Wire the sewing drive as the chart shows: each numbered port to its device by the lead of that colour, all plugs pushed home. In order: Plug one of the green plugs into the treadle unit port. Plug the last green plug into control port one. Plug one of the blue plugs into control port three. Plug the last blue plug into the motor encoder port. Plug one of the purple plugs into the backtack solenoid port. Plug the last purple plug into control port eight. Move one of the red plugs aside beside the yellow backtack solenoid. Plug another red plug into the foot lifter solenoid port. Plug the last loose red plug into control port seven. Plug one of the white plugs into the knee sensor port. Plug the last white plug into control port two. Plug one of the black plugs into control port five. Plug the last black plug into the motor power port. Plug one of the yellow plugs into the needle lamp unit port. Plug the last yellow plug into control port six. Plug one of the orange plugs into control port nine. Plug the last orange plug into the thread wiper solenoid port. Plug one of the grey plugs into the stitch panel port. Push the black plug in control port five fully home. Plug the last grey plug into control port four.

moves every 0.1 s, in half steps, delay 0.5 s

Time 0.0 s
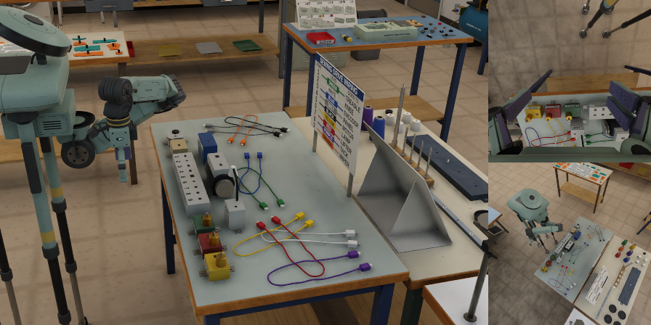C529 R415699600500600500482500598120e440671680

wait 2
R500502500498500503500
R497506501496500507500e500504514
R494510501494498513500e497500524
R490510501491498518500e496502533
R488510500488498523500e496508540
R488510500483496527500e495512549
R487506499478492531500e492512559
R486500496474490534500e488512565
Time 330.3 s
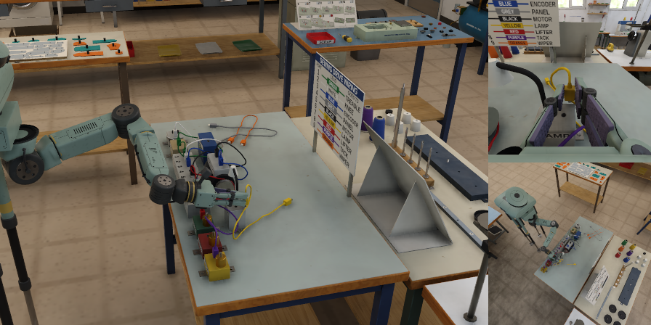C529 R499733619594524523524499403018e403700686

R480500502
R494500501
hold
hold
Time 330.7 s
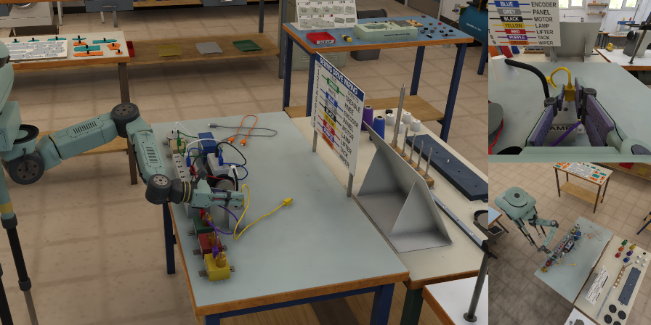C529 R495733620594524522523499403018e403700687

hold
hold
R498502499501500498500
R498504499
R500506500
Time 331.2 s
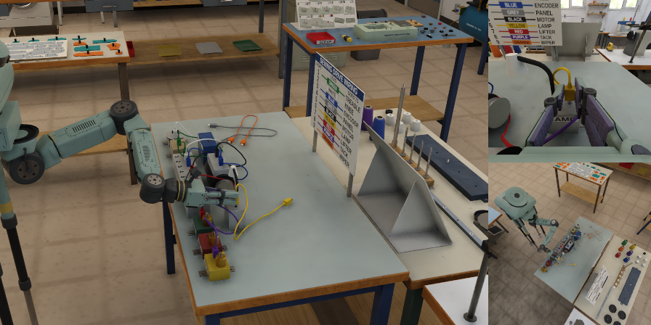C529 R491733621594524523523499403018e401698689

R500508500
R500514500
R500518500499500502500
R500522500499500506500
R500524500
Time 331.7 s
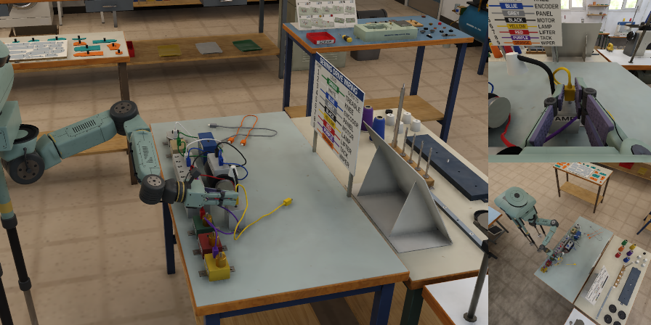C529 R491734620594524523523500403018e402698689

R500528500499500509500
R500528500
hold
hold
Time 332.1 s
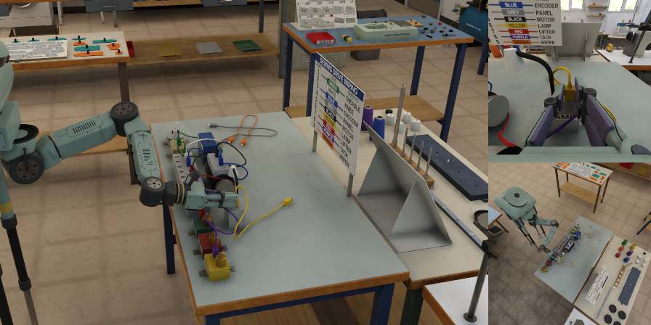C529 R491735620595523522523499403018e402700689

hold
R500510500500500504500
R500500500500500500500
R500498500
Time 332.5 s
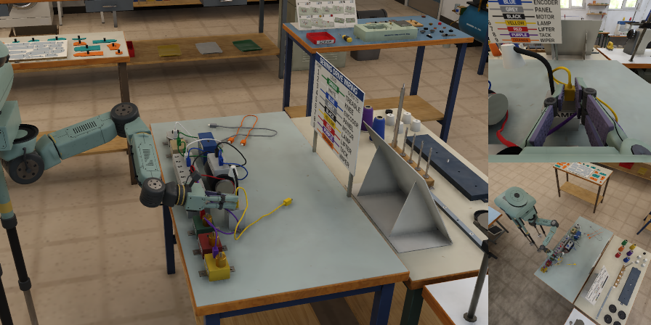C529 R491737620594524522523499403018e402700689

R500496500
hold
hold
R500498500501500498510
R500500500501500498508
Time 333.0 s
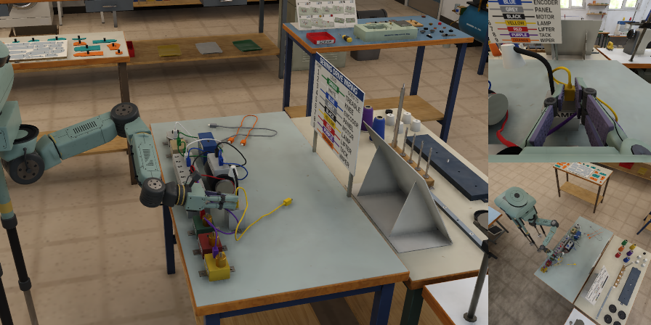C529 R491737620594524522523499403018e402700689

hold
hold
hold
hold
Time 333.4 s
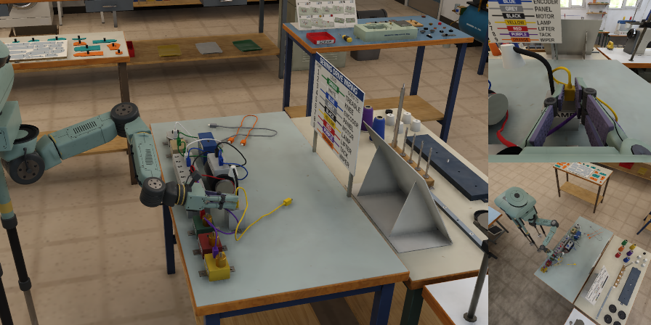C529 R491736620594525522523500403018e402700689

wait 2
R471468494
R448436489497500501500
R460416492490496501500
R485414498480494502500e486466503
R498430499473492502500
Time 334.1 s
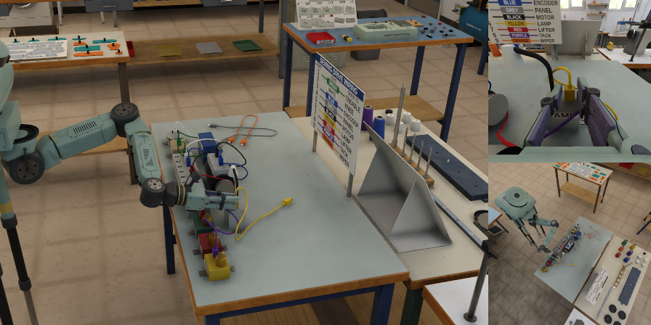C529 R491736620595524522523500403026e402700689

R500450500470490503500
R502474501480494502500
R500494500493498500500
hold
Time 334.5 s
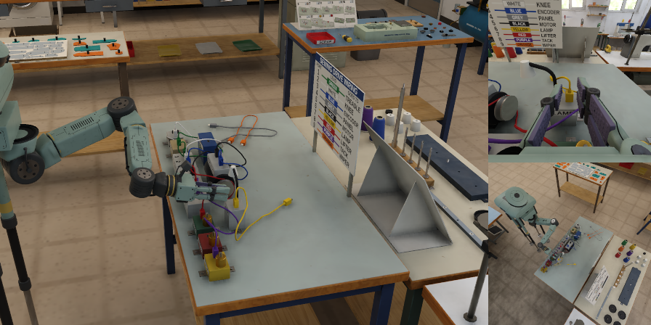C529 R484725619594525522524496403026e400695690

R500500500
B501500500
B503497500
B506492500
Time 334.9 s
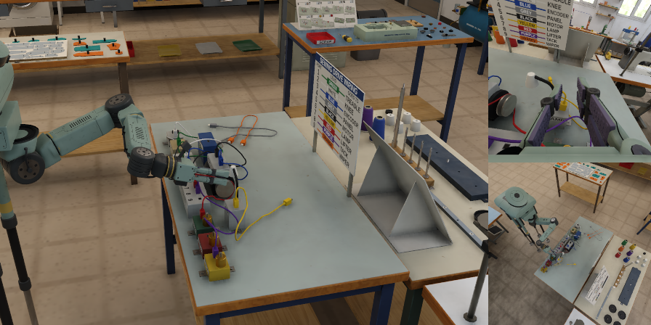C529 R484714619592531522529479407026e399693691

B510485500
B514479500
B518474499
B521470499
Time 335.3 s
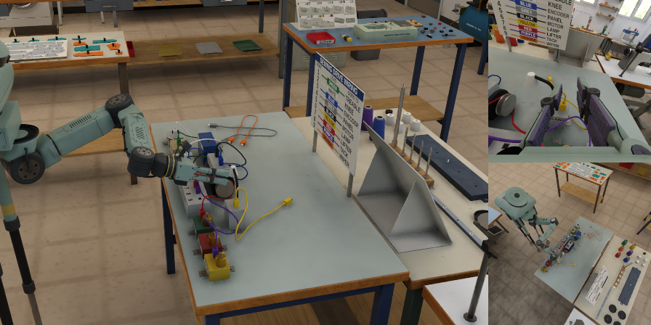C529 R484714619592531522529479407026e399693691

B523466499
B525463500
B527461500
B529459500
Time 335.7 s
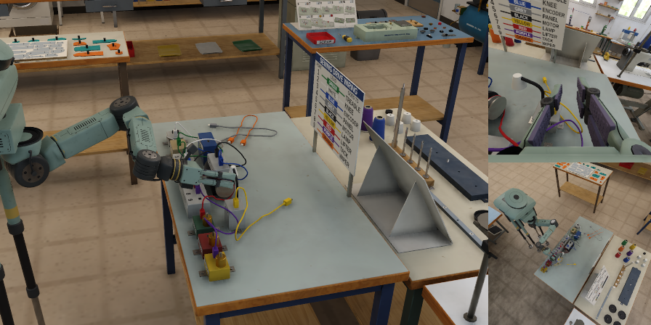C529 R490714613592531522529479407026e403693686

B529459499
B529459499
B528460499
B526462499
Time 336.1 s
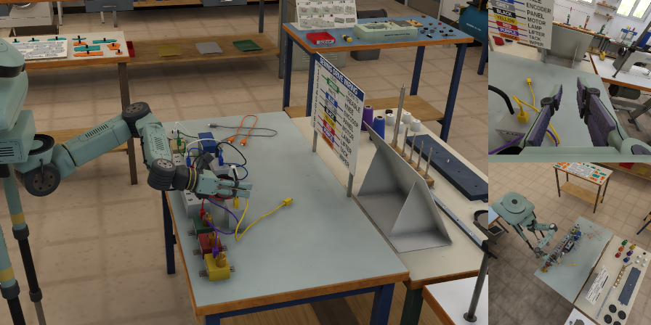C529 R503714599593531522529479407026e416693673

B524465500
B522468500
B519472500
B516478499
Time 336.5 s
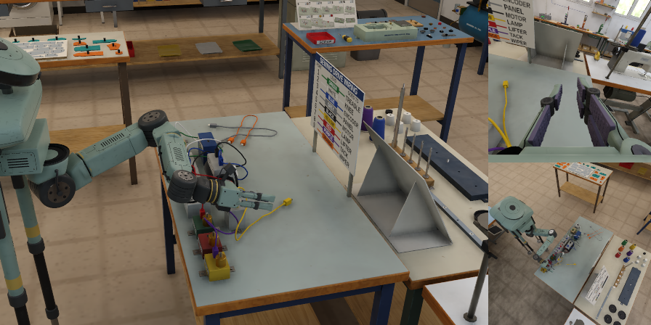C529 R518714583593531522529479407026e431693657

B512483499
B508489500
B504494500
hold
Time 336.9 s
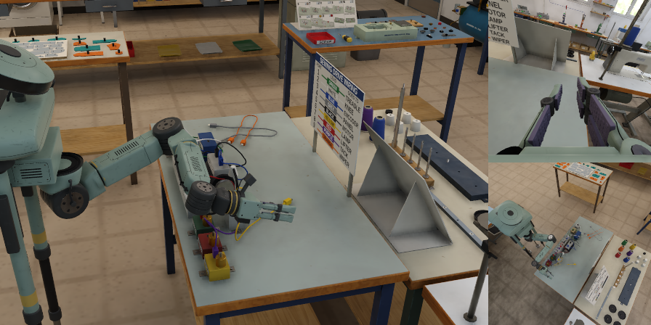C529 R531714569593531522529479407026e445693643

hold
hold
hold
R500510526487496506500
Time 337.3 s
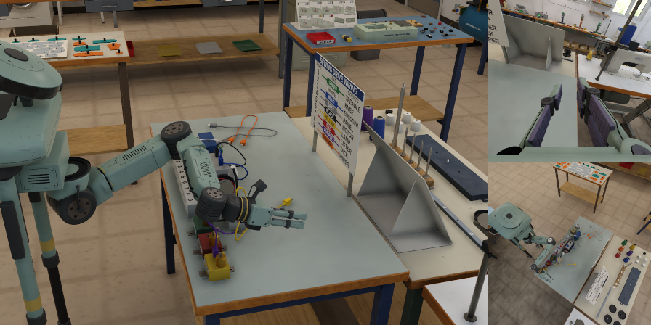C529 R537714563593531522529479407026e452693636

R501520552474490515500
R500524564471488517500
R499524563471486517500
R498522560471486517500
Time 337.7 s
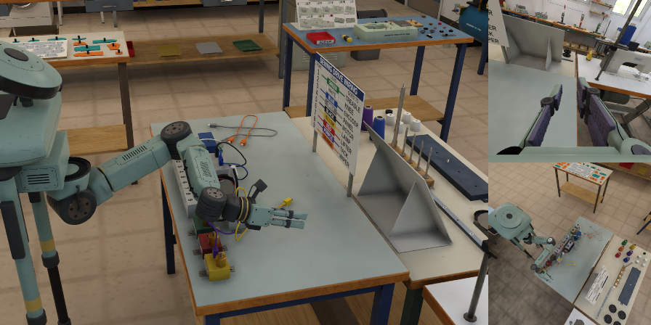C529 R537714563593531521529479407026e452693636

R499522563471484517500
R500524564471482517500
R500524561473482516500e478520528
R500524561475482517500e481518523
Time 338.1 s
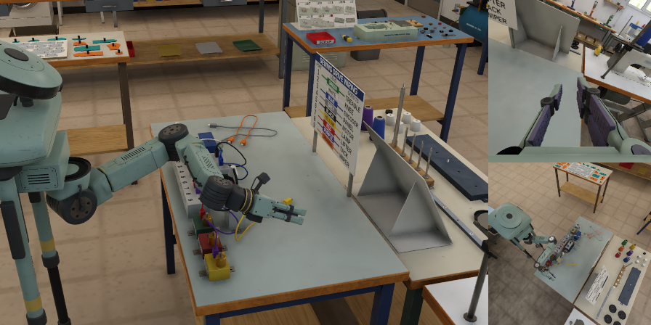C529 R537718574587544521538466414026e449698643

R499522563475480517500
R498524560475480517500
R499524563477478519500
R499522563477478519500
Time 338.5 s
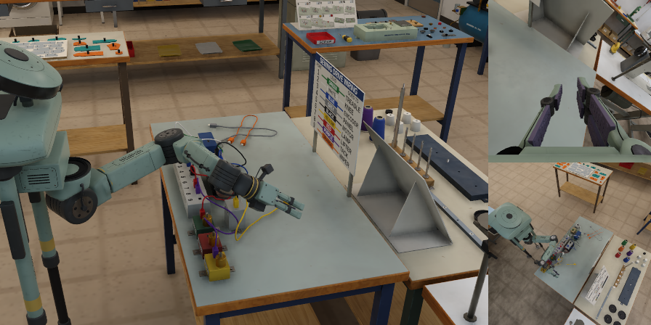C529 R537723587578559520553455428026e444705650

R499522563478476517500
R497522562479476518500
R498522560481476519500
R500522561481474519500e495502504
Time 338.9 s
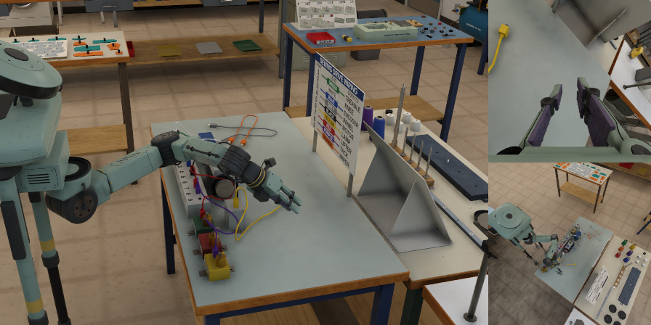C529 R537728600567572518568451446026e441710655

R500522561482474517500
R499522563484474518500
R498522560486474519500
R498522560487472520500
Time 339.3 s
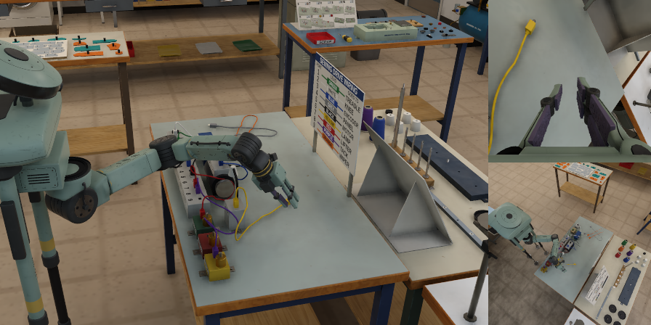C529 R536733614553584516583454467026e439714657

R498522560488472519500
R499522563488472519500
R499522563490472520500
R498520560490470520500
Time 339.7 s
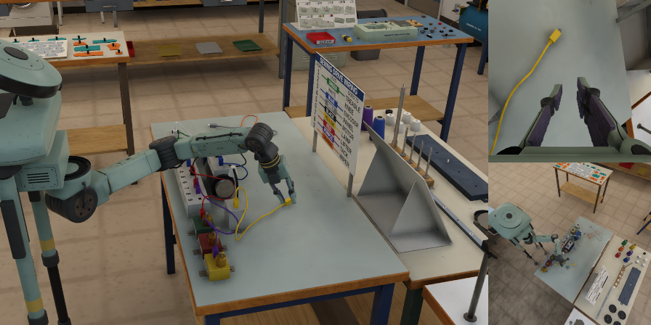C529 R536738627537592513593464490026e438715657

R497518554492466516500
R499512535491438506500e514490485
R500504512492408497500e507494493
R500498500493396493500
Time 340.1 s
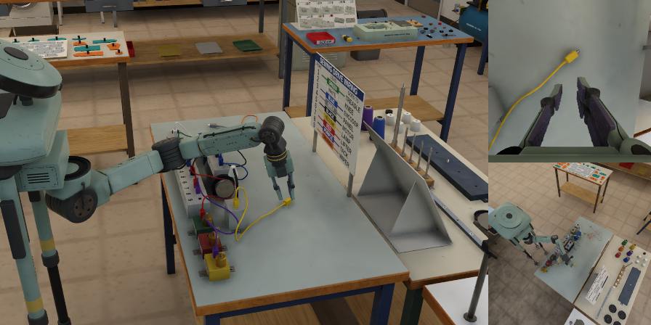C529 R536742641520597510597479513026e441715655

R501498498494392491500
R500502500492390490500
R500502500492392490500e503510499
R499500502491392492500
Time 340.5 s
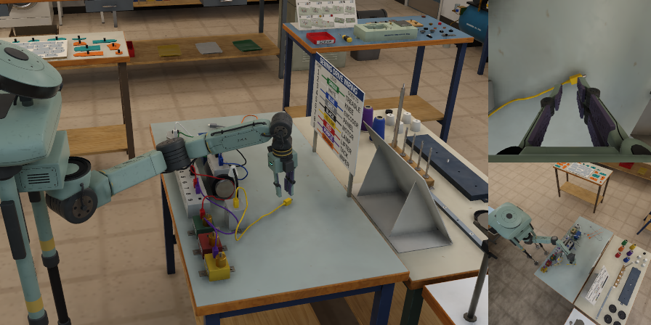C529 R536746650508599507586490550026e445713651

R500498500491390492500e500492500
R500500500491390492500
R500500500494398491500e496498502
R500502500496438495500
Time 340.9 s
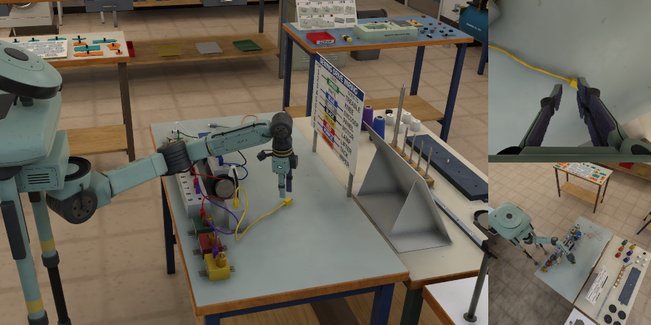C529 R536746650508599508522491597026e446715650

R500500500498478499500
R500500500
hold
hold
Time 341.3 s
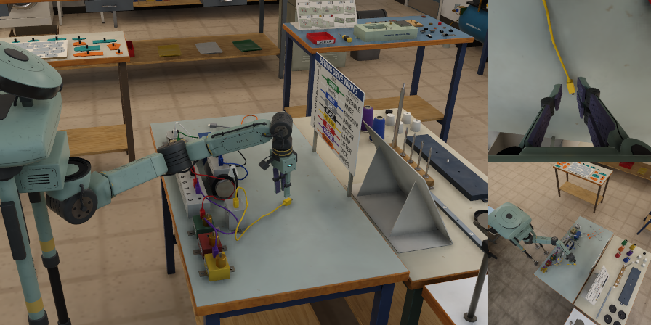C529 R536746650508599508444498583026e446715650

hold
hold
hold
hold
R504524505501502498500
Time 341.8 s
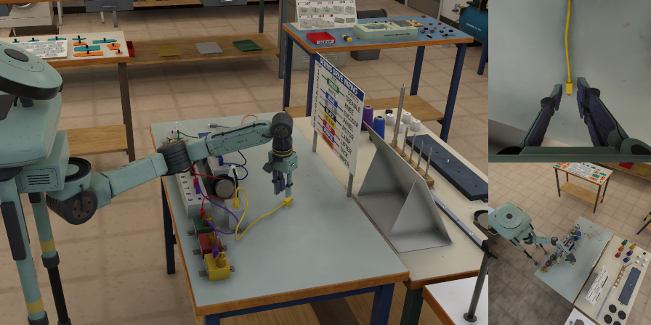C529 R536746650508599508430500571026e446715650

R511546509501504498500
R509552508501504498500
R503538502
R500522500
R500516500
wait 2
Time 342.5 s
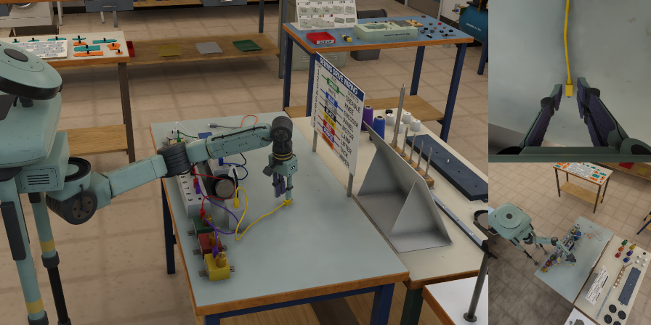C529 R537750651509599508431500573026e446717650

R500498500500500500482
hold
hold
hold
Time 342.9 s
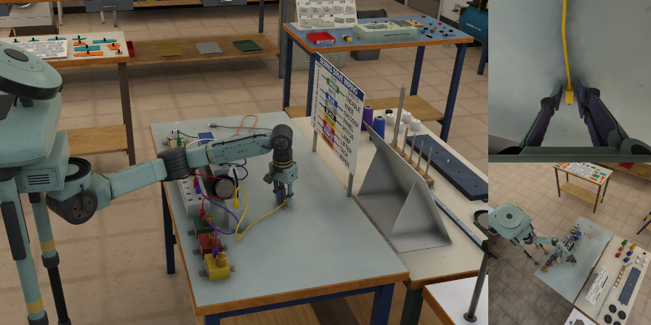C529 R537757651509599509432500573026e445721651

hold
hold
hold
hold
hold
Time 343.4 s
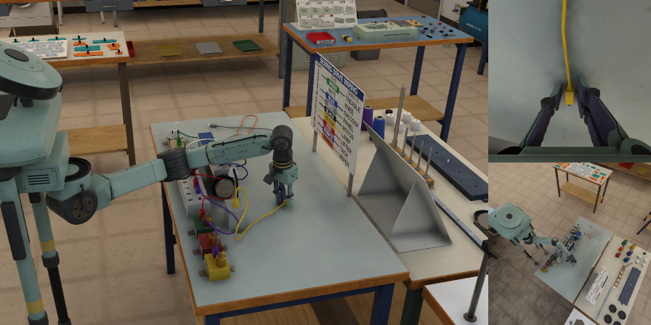C529 R537757651509599509432500573026e445721651

hold
hold
hold
R500496500
